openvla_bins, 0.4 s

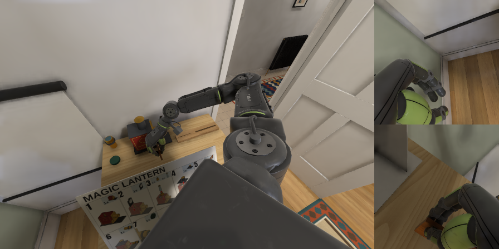R -134 131 594, 8 76 65, -89 34 -29, 2, tips 19 37 124, 25 55 125, 8 53 126, -10 43 56, -22 42 51. L -594 420 196, 13 75 65, 72 38 -58, 13, tips 15 -33 124, 24 -61 125, 6 -60 125, -10 -40 66, -22 -39 60. Base. Head -52 47. Camera 1414, 0 -67 -74

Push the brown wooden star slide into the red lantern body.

126 124 131 138 125 129 0 128 127 129 128 128 128 128 128 128 128 128 128 128 128 128 128 128 128 128 128 128 34 128 128 128 128 128 128 128 128 128 128 128 128 128 128 128 128 128 128 128 128
